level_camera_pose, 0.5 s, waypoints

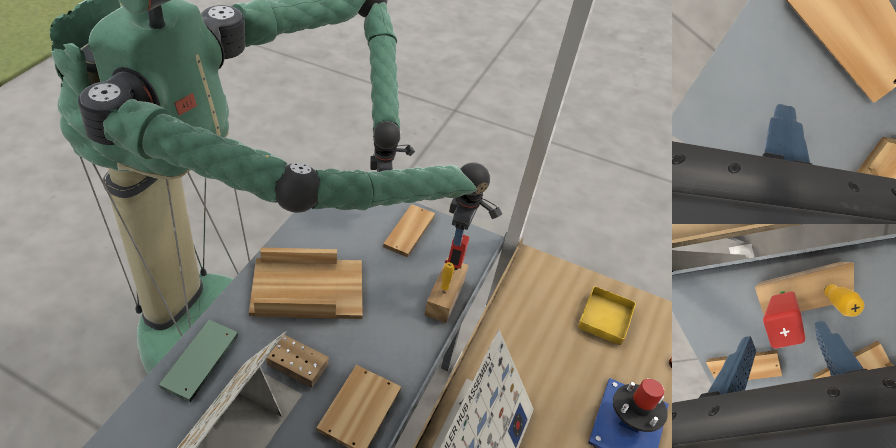R 387 1367 1329, 0 100 0, -42 0 -91, 65. L 181 1480 1662, 0 100 0, 1 0 -100, 0. Base. Camera 1612, 1 71 71, 100 -2 0
R597842582500600500458500409065 L545870665500600500501500400000 B500500500

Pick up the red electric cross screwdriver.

R597862582499600500458500409065
